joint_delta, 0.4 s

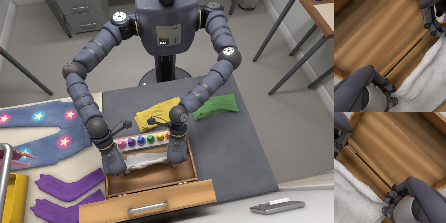R joints 89 44 -80 70 77 -52 12, 734 -269 86, 17 5 -98, 95 28 17, 0, tips 19 39 123, 24 57 124, 6 47 126, -10 43 56, -22 42 51. L joints 101 0 -106 56 70 -52 58, 723 -73 70, 16 -3 -99, -97 20 -17, 0, tips 15 -35 125, 25 -48 125, 5 -50 125, -10 -43 56, -22 -42 51. Torso joints 517. Base. Camera 855 -103 863, -41 5 -91, 14 99 -1

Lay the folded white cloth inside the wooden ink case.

R475486504471490545487500t499521491i498490496m498488492r500500500l501499500 L479488491467469533505500t504472488i494513494m500511494r500500500l500500500 B500500500
